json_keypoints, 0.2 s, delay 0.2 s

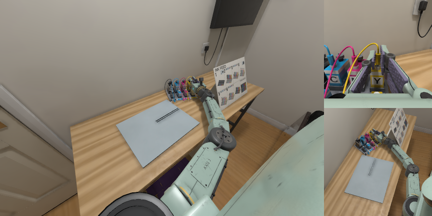R 794 -683 116, 94 -34 2, -34 -94 2, 11. Base. Head -32 41. Camera 227 -44 527, 64 -39 -66, -52 -85 0
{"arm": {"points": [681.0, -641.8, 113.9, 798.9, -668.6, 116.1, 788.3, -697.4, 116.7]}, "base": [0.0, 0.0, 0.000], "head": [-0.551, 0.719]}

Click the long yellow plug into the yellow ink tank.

{"arm": {"points": [682.1, -641.6, 107.0, 799.4, -670.2, 109.2, 790.1, -695.4, 109.7]}, "base": [0.1, -0.1, 0.000]}
